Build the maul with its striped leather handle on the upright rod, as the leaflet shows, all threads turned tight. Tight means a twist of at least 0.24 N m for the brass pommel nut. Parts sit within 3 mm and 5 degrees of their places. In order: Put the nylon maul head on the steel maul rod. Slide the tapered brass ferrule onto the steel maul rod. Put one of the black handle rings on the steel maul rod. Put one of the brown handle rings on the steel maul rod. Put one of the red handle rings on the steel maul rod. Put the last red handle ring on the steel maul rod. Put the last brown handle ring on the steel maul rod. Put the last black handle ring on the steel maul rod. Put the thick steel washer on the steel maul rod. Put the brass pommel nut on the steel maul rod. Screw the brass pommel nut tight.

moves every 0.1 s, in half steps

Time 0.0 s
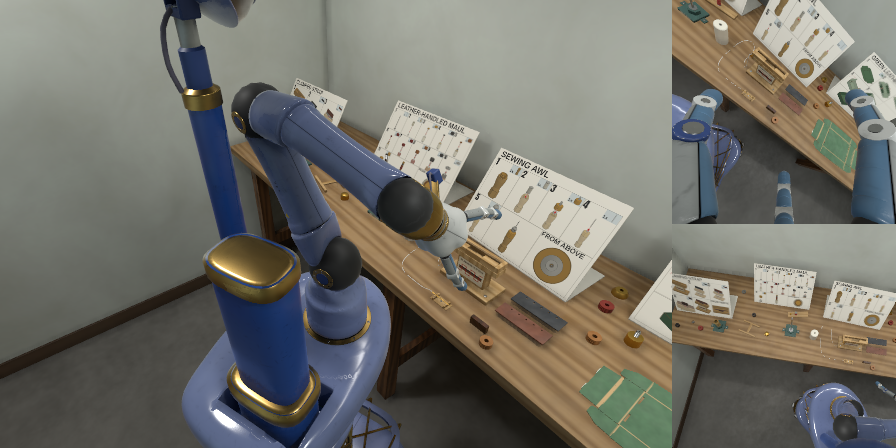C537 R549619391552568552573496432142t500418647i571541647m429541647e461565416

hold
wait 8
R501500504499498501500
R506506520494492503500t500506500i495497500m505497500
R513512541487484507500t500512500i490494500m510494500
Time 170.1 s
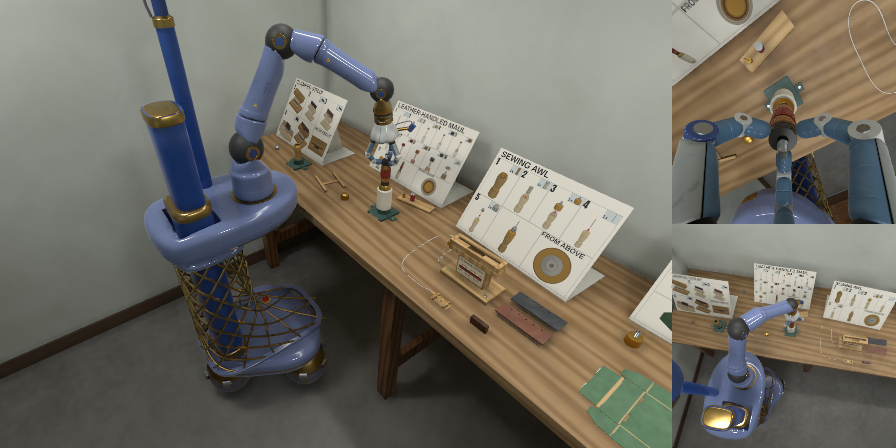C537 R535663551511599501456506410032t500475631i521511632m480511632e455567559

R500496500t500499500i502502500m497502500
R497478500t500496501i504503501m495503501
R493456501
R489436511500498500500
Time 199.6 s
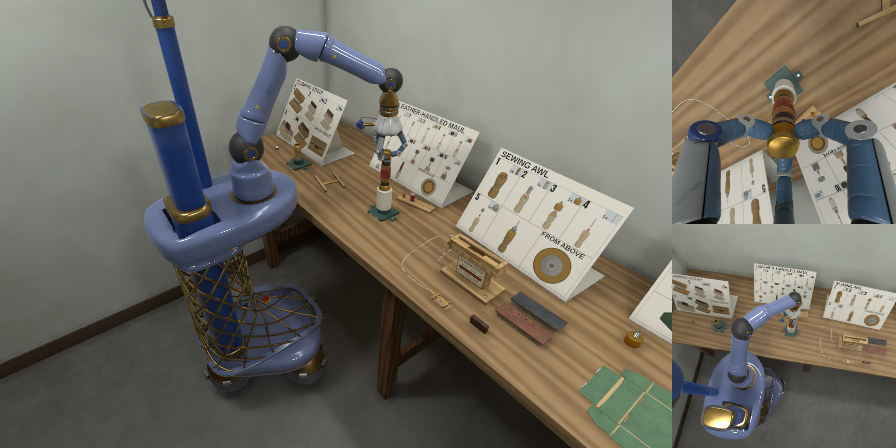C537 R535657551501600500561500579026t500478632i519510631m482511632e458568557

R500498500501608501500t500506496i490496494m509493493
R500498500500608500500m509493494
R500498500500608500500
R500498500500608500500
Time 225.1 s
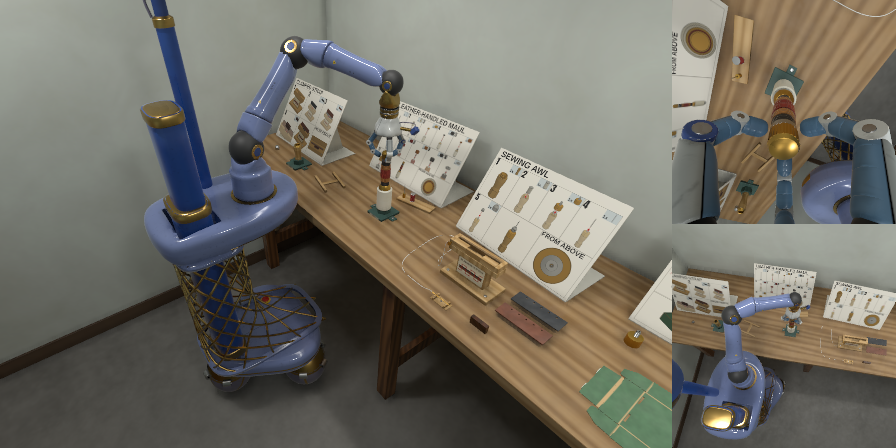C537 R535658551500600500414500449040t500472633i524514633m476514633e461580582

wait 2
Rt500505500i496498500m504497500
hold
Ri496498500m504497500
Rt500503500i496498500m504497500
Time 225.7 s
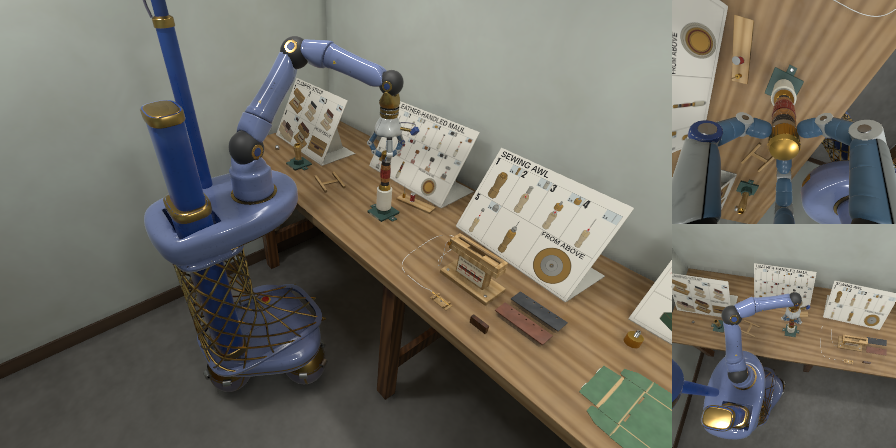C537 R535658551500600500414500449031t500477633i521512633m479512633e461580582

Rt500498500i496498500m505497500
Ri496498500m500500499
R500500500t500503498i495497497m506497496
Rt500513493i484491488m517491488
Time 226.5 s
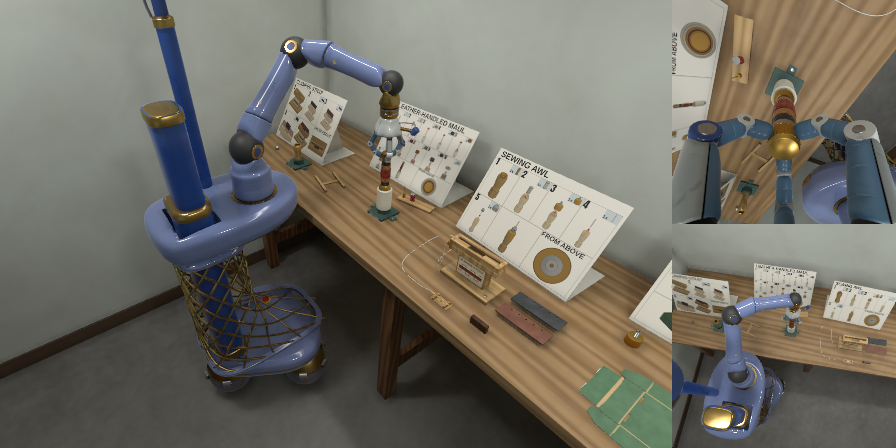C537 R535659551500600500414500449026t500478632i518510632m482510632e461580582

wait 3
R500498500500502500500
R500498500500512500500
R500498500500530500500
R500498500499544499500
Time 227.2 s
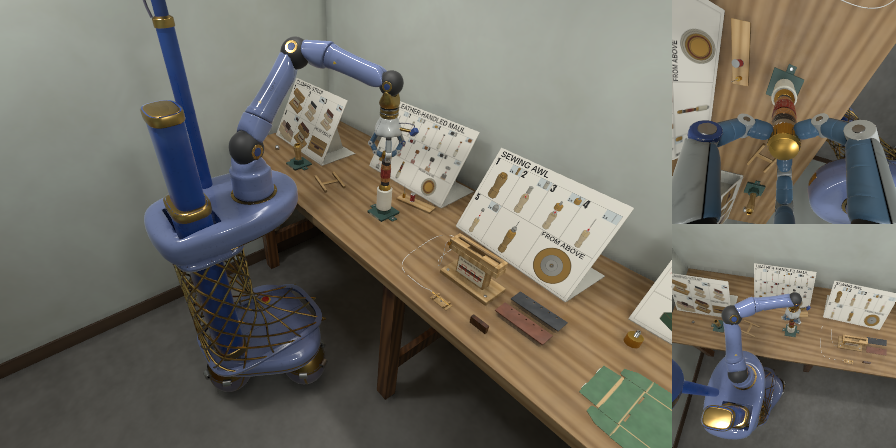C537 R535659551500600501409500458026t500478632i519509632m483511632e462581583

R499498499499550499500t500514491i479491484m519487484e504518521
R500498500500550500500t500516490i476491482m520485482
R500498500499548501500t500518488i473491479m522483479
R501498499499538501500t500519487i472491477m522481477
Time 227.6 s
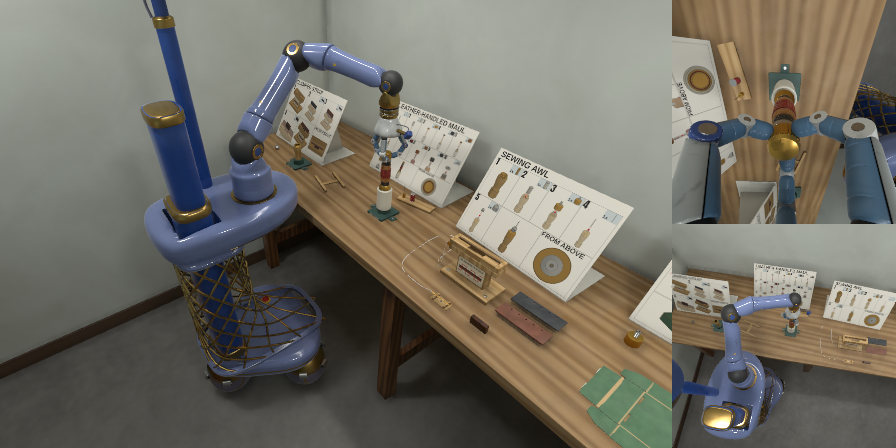C537 R535659551500600500400500491026t500479632i520506632m485514632e462584587

R500498500500520500500i471493477
Rm521479478
hold
Ri471495478m521478478
hold
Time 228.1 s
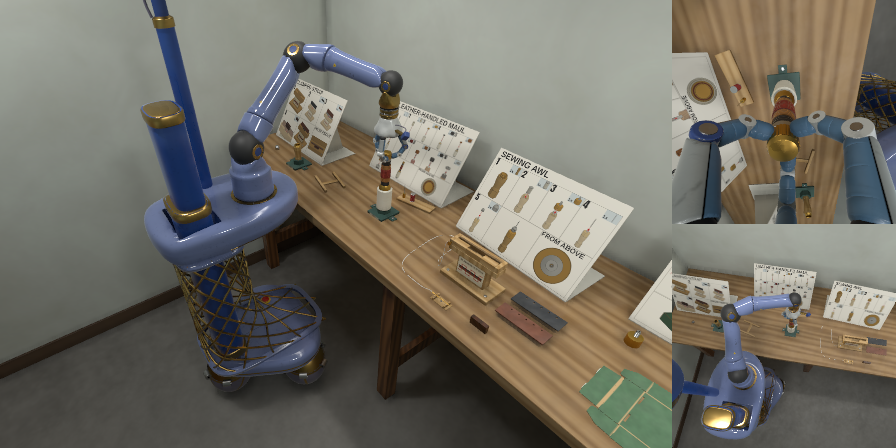C537 R535659551501600500400501500025t500479631i519505632m485514632e463585588

Ri470496478m520478478
R497496500
Ri470497477m520477477
hold
hold
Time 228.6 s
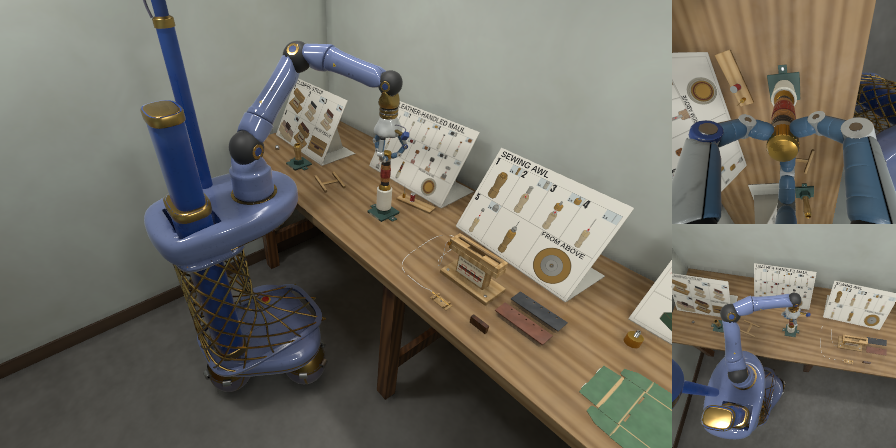C537 R535659551501600500400501500025t500479632i519505632m484514632e462585588

R499496501500498503500t500510494i482498490m513488490
R499496501500494503500t500501500i499500500m501500500
R500496500501482501500t500499500i501500500m500501500
R500496500500466500500t500498500i502501500m499501500
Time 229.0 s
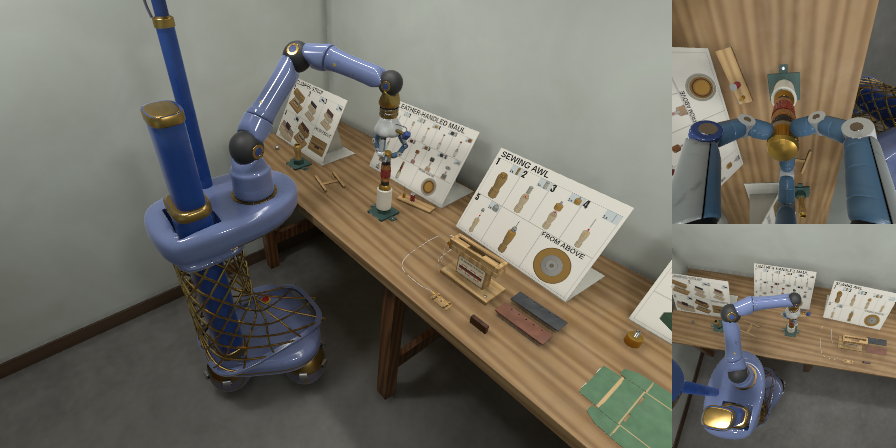C537 R535658551500600500400501493027t500478632i520505632m483514633e462584587

R500498500499438501500t500498499m499501499
R500500500499420501500t500497499i502501499m499501499
R499498499500442500500t500494500i505505500m494501500
Ri505507500m493500500
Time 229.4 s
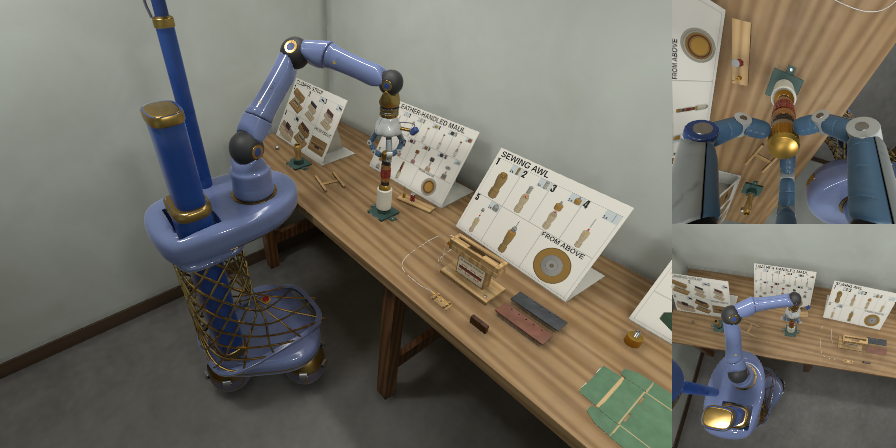C537 R535658551500600500413500450034t500474631i523507632m481516632e461580583

R500500500500496500500t500498501i502507500m495499500
Ri500504500m498499500
R500500500i499501500
hold
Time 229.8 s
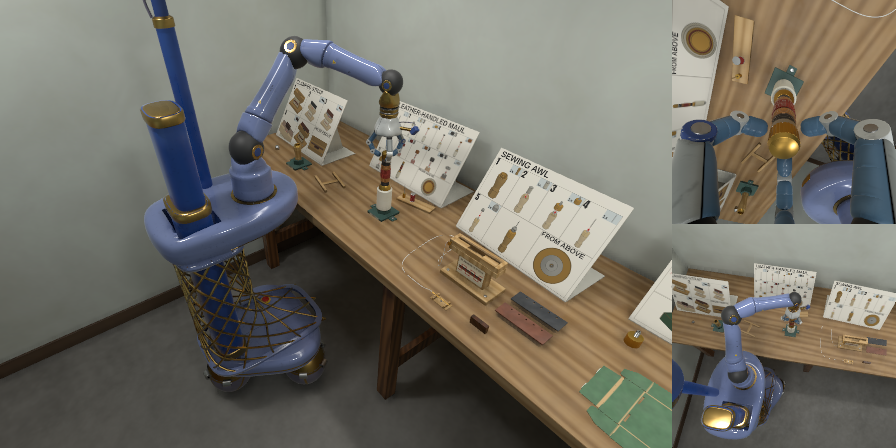C537 R535658551500600500414500448040t500472632i525514632m476515632e461580583

hold
hold
R500502500
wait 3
Rt500505500i496498500m504497500
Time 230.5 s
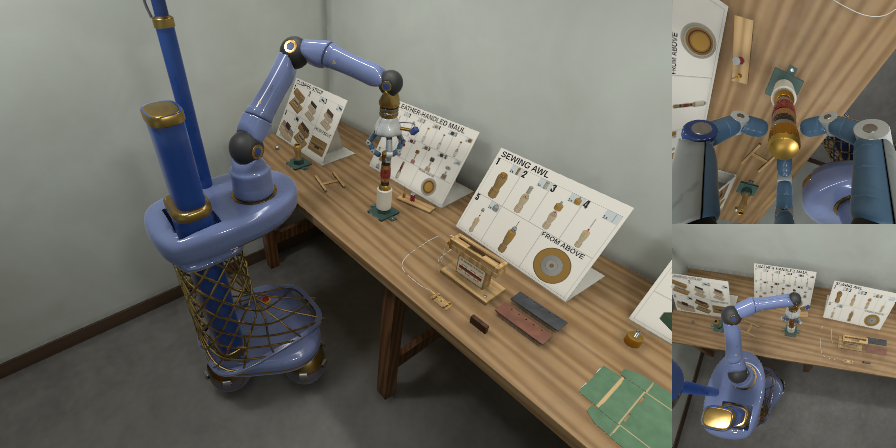C537 R535658551500600500414500449040t500472632i524514632m476515632e461580583

hold
Ri496498500
Rt500503500i496498500m504498500
Ri496498500m504498500
Rt500499500i496498500m501499500
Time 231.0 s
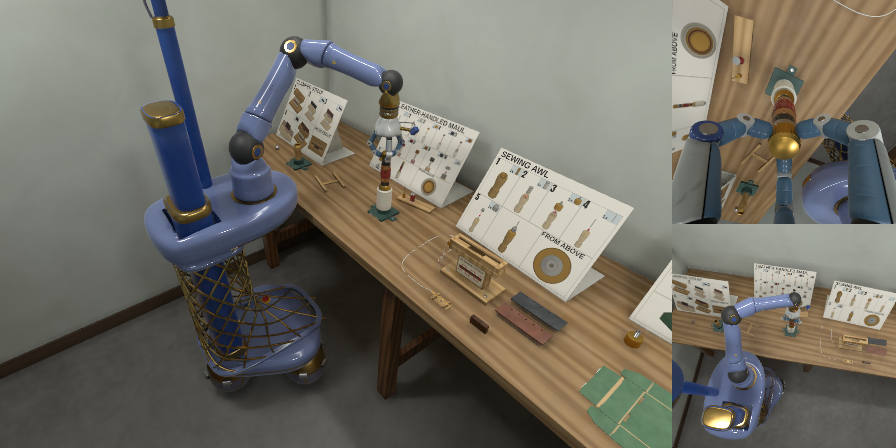C537 R535658551500600500414500449029t500477633i519511633m481511633e461580583

Rt500506496i490495494m509494494
Rt500514491i481489485m519489485
Rt500517489i478488481m523487481
Rm522488482
hold
R501498499
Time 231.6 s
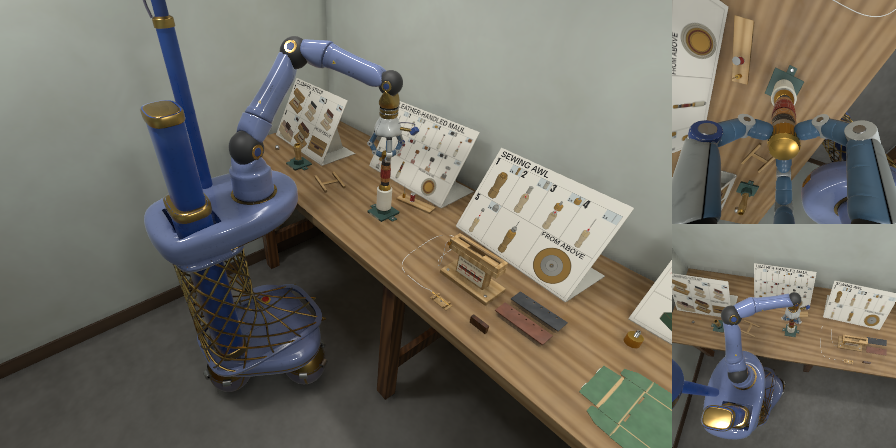C537 R535659551500600500414500449026t500478632i518510632m482510632e461580583

Ri479487482
hold
hold
R500498500500502500500
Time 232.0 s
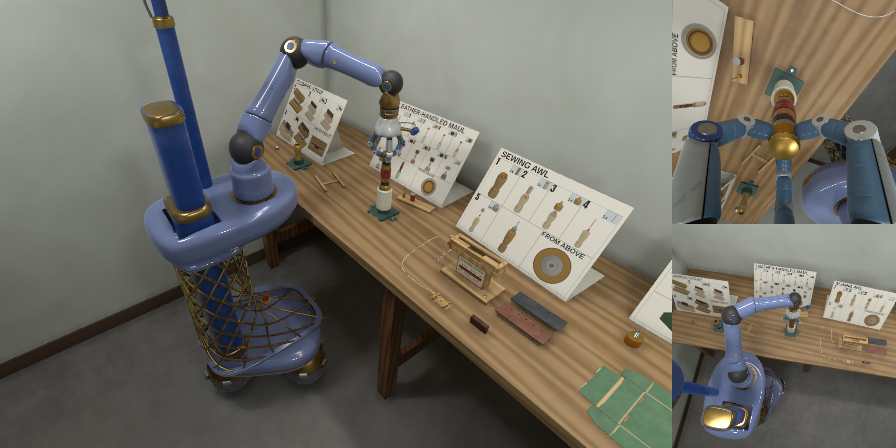C537 R535659551500600500414500449026t500478632i518510632m482510632e461580583

R500498500500512500500
R499498499500530500500
R499498499500544500500t500513492i482490486m517489487
R500498500500548500500t500514491i479490484m517488486
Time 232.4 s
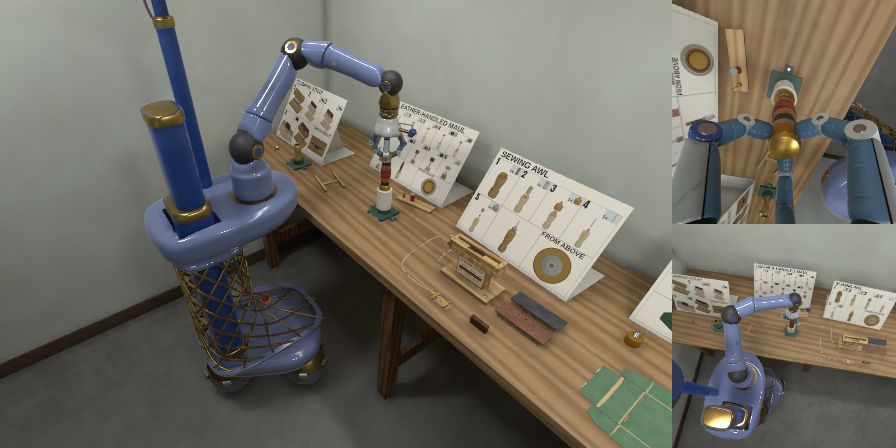C537 R535659551501600500405501470026t500478632i519509632m483511631e461582584

R500498500500550503500t500516489i477488481m520487483e508518520
R500498500500550503500t500518488i475487479m522485481
R500498500500538500500t500519487i474487477m523485479
R499498499500520500500
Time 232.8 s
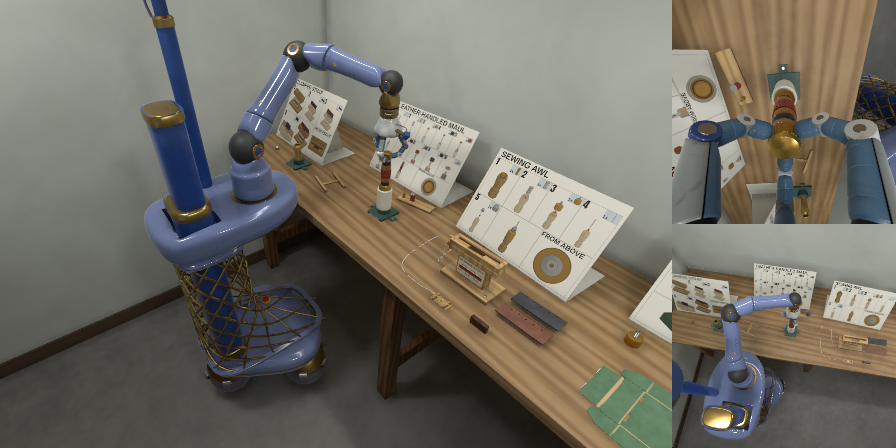C537 R535658551501600500400501499026t500478632i520509632m483511632e463584587

Rm522484479
hold
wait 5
R500498497500498500500t500510494i485493490m512491491
R500498497500494500500t500501500i499500500m501500500
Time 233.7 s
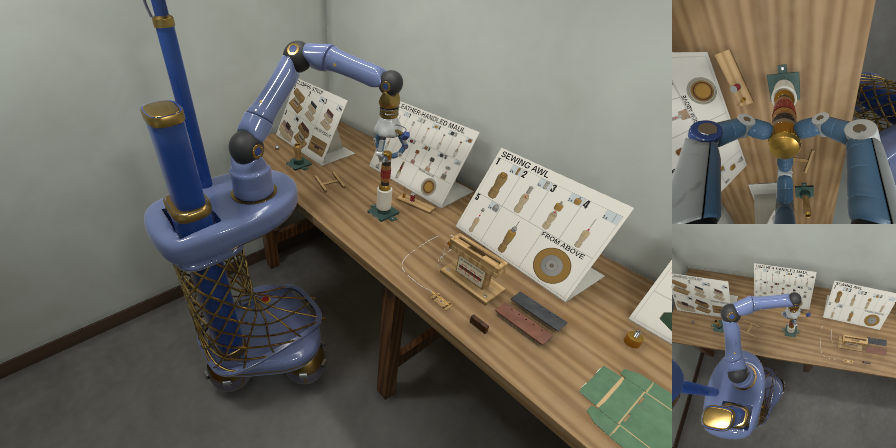C537 R535658551500600500400500499026t500478632i519509632m483511632e463585587

R499498499500482500500t500499500i501500500m500501500
R500498500500466500500t500498500i501501500m499501500
R500498500500438500500t500497500i501501500m499501500
R500500500499418501500t500497500i502501500m498501500
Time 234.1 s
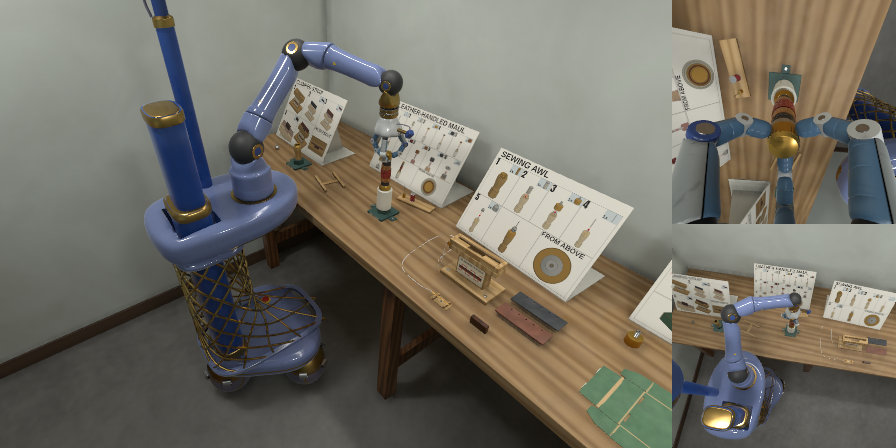C537 R535658551500600500404500473030t500476632i521510633m481512632e462582585

R500500500500440500500t500496500i504503500m495502500
Rm495502500
Ri502502500
Rm498500500
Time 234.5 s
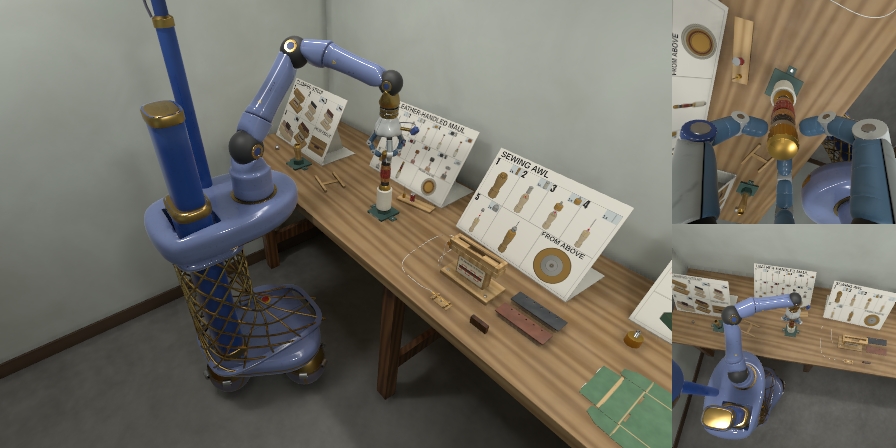C537 R535658551500600500414500449039t500472632i524513633m477514632e461580582

Ri500501500
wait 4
R499500501t500505500i495498500m504498500
hold
Rt500505500i496497500m504498500
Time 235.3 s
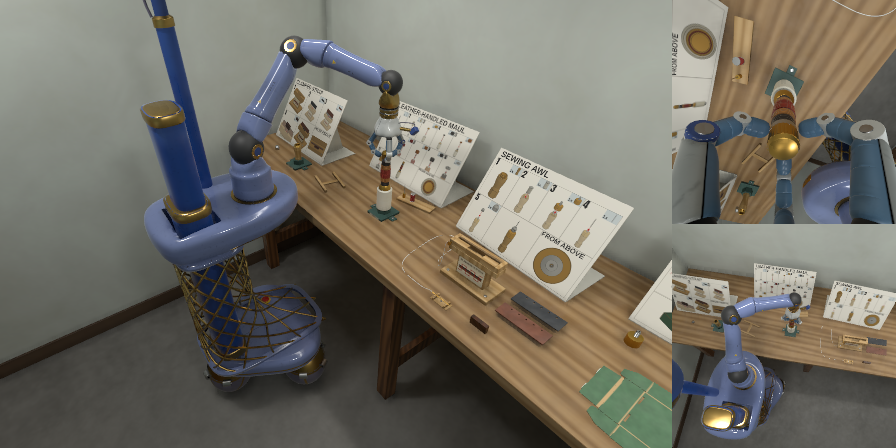C537 R535658551500600500414500449033t500475632i521513633m478512633e461580582

Rt500503500i496497500m504498500
Rt500503500i496497500m504498500
Rt500498500i500500499m504497500
Rt500506496i489494493m510494494
Rt500514491i480489484m519489485
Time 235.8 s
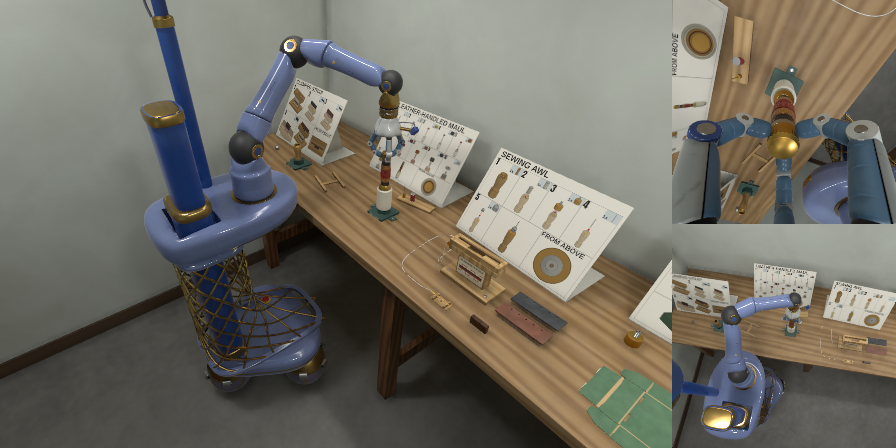C537 R535658551500600500414500449028t500477632i519510633m482510633e461580582

R501500501t500515491
hold
hold
Ri481489486
Rm518489485
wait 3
R500498500500512500500
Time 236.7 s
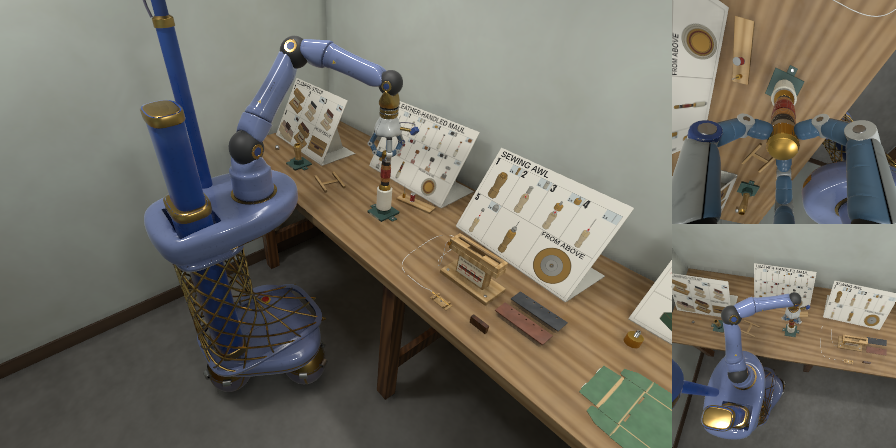C537 R535658551500600500414501450026t500478632i518510632m482510632e461580582

R500498500500530500500
R500498500499544501500t500514491i479489485m519488484e507518518
R500498500500550500500t500516489i477489482m521486481
R500498500500550500500t500518488i474489479m522484478
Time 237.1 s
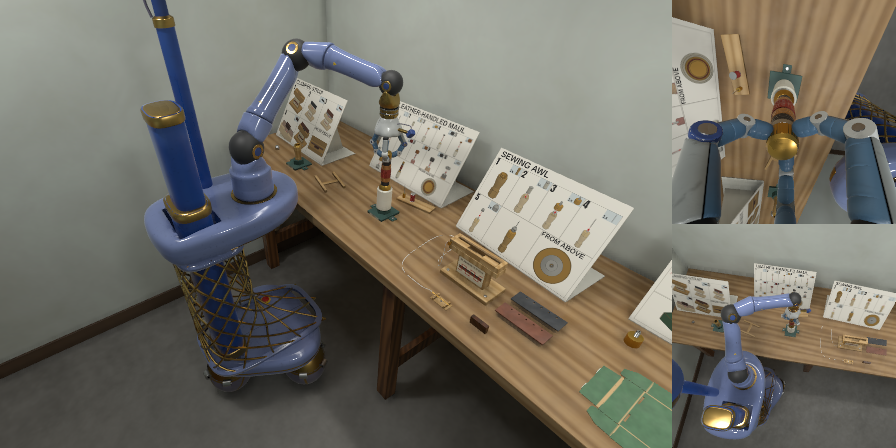C537 R535659551500600500402500479026t500478632i520507632m484513632e462583585

R499498499500548500500t500519487i472490478m522482477
R500498500500538500500
R500498500500520500500m521481477
R500498500
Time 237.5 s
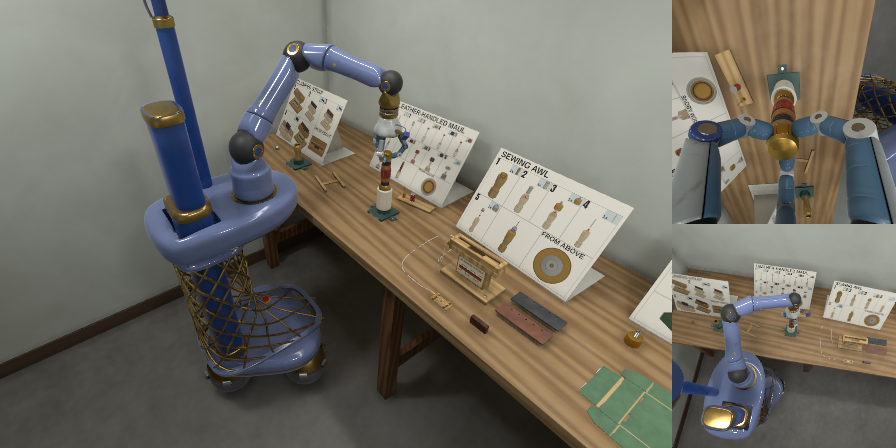C537 R535659551500600500400500500025t500479632i520507632m485513632e462585588

hold
Ri471491478
hold
R500498500501502501500i471492478m520480477
R500496500
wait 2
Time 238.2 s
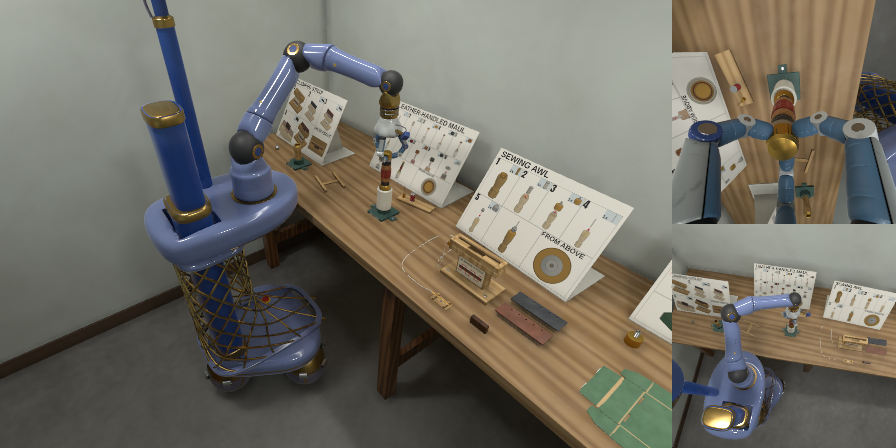C537 R535659551500600500400500500025t500479632i520507632m485512632e463585587

R497496500500498500500t500510494i484494491m513489490
R497496500500494500500t500500499i499500500m501500500
R499496501501482501500t500499500i501500500m500501500
R500498500501466501500t500498500i501501500m498501500
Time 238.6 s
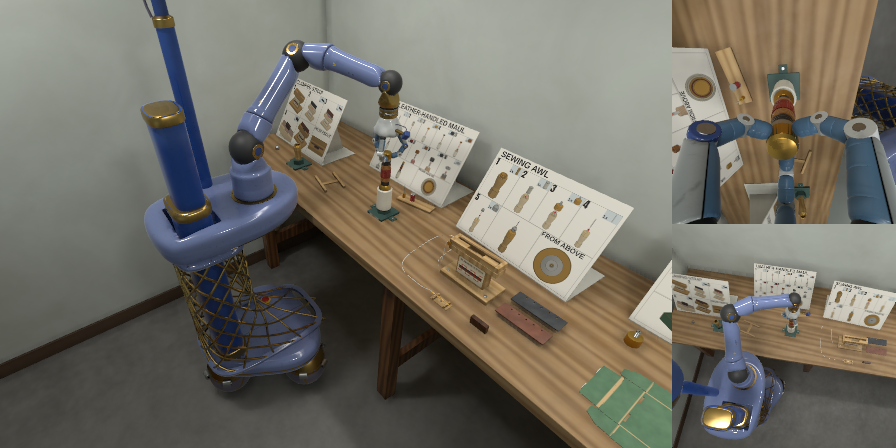C537 R535658551500600500400500493027t500477632i521507633m484512632e462584587

R500498500500438500500t500498500i501501500m498502500
R500498500500420500500t500497500i502501500m497502500e496482479
R500496500501442501500t500496500i504504500m493504500
R500498500501476501500i503505500m493502500
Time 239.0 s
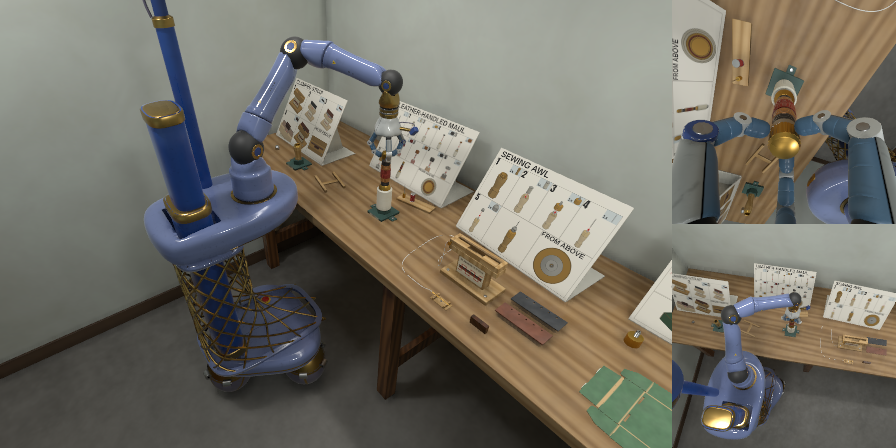C537 R535658551500600500413500451034t500474632i523509633m481514632e461581583

Rm495500500
Ri500503500
Rt500500501
Rm500499500
R500502500
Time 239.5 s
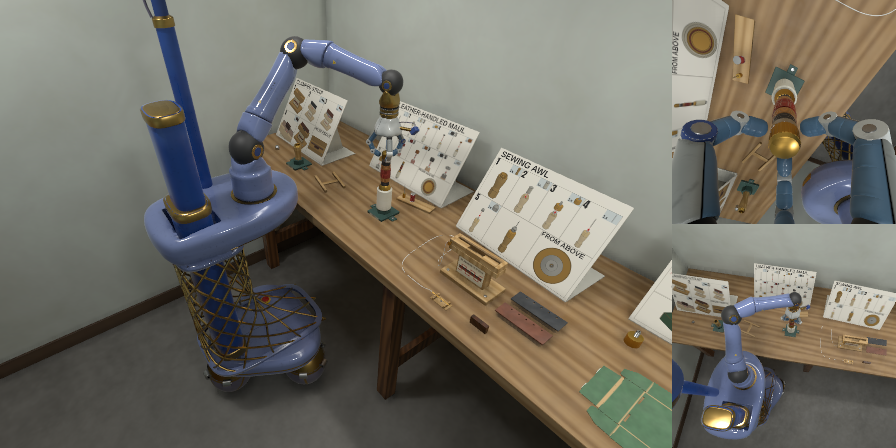C537 R535658551500600501414500449040t500472633i524514633m476514632e461581583

R501502499
hold
hold
hold
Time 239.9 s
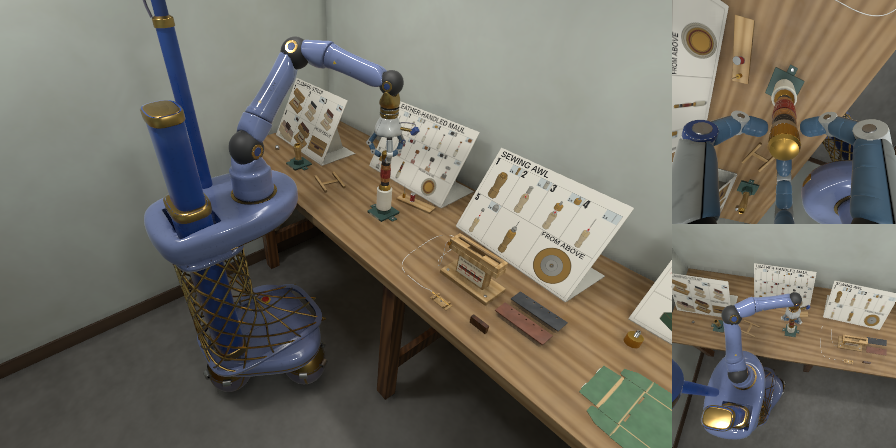C537 R535658551500600501414500449039t500472633i524514633m476514632e462581583

R500482500t500495501i505503502m495503502
R499462499t500492505i510506508m490506508
R494446500t500484514i510506512m486508514
R489442500499500499500t500482512i514508511m485509511
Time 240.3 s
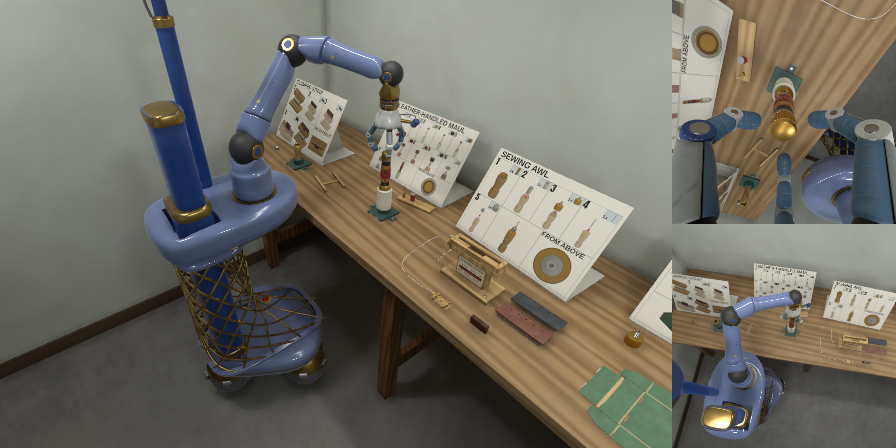C537 R534650551500600501414500449065t500460643i534520642m464521643e460579582

R475444500499496496500t500481507i515509506m485508506
R459448499499490490500t500487501i514508502m488507501
R443456497499484482500m492504500
R434464496499480476500t500496499e377446473
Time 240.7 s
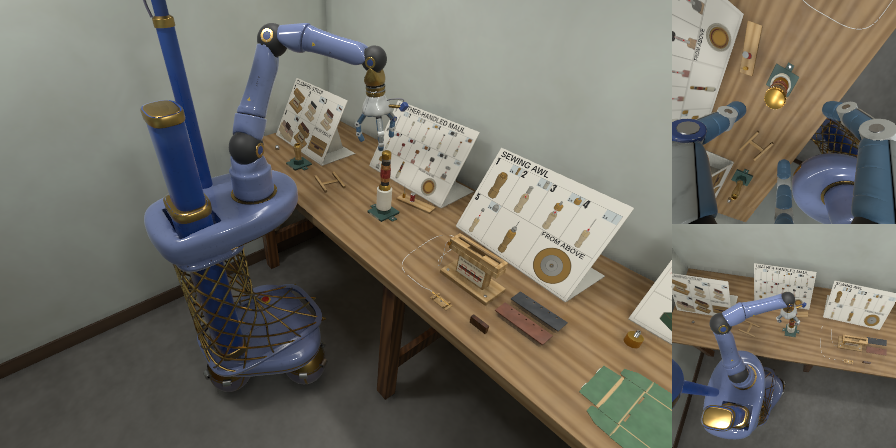C537 R525640550511599500419509442097t500444646i549528646m451528646e445570578

R426472494497478475500t500498500i502501500e370458474
R426478494497478475500e376478491
R429482494497480477500
R435480497497484480500
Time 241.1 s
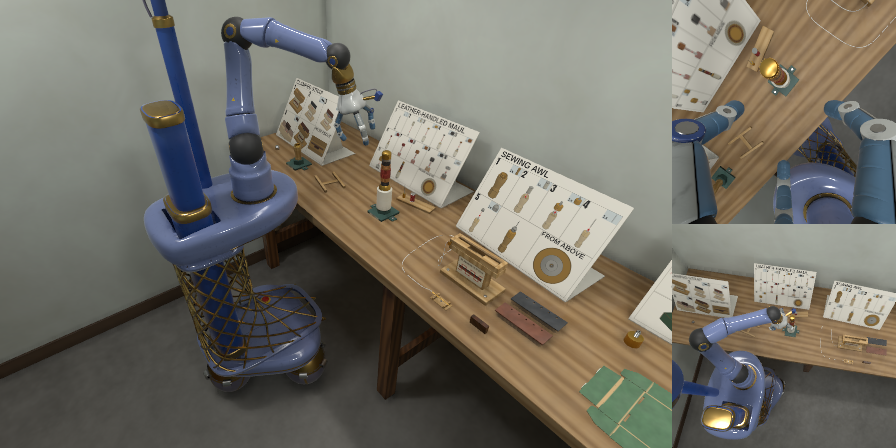C537 R510636549529596502432522430100t500442646i550529646m450528646e419565577

R451484499497488486500
R467488499499492493500
R486494497
hold
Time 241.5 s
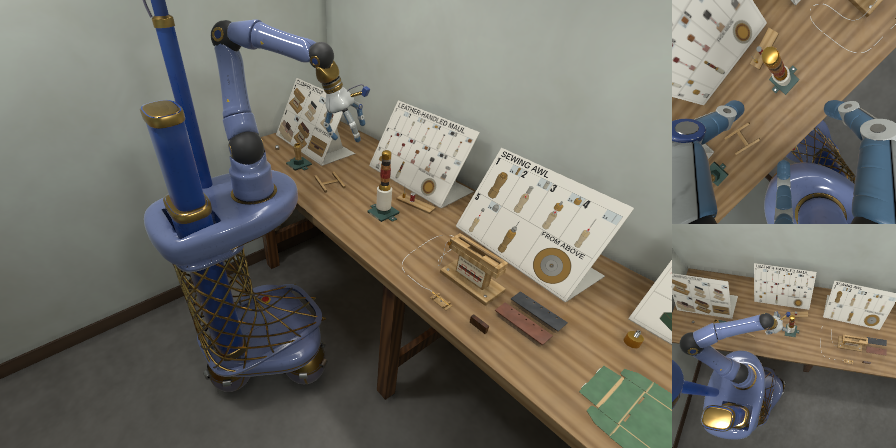C537 R505634549534594503436525427100t500442646i550529646m450528646e410568581

R500498500500500500500
hold
hold
hold
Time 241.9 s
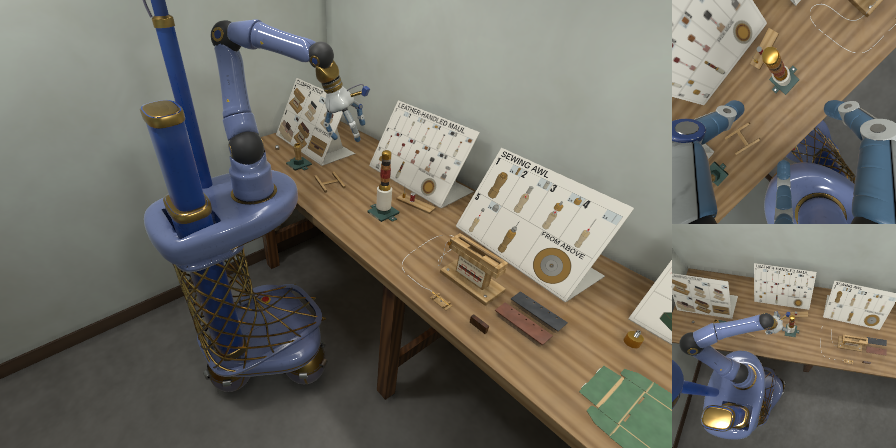C537 R505633549534594503436525427100t500442646i550529646m450528646e409568581

R500500500
hold
hold
hold
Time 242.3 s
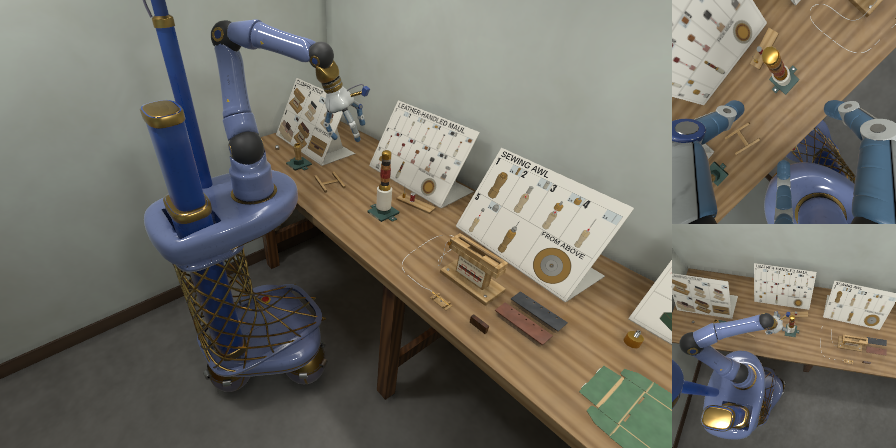C537 R505633549534594503436525427100t500442646i550529646m450528646e409568581

hold
hold
hold
hold
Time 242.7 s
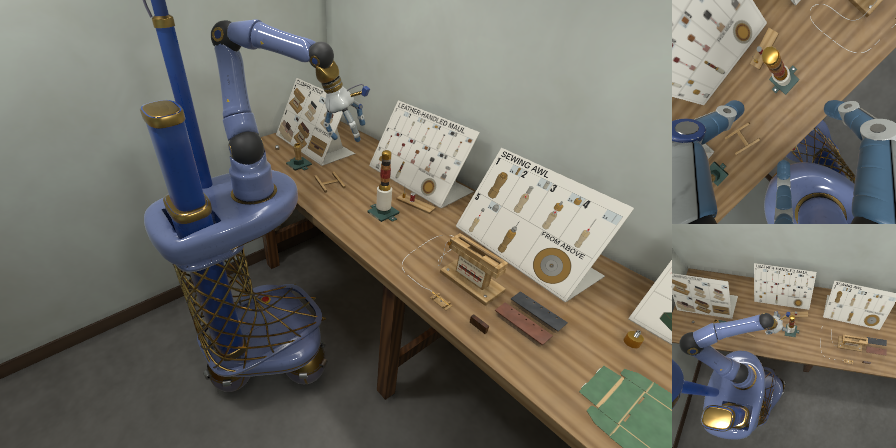C537 R505633549534594503436525427100t500442646i550529646m450528646e410568581

done
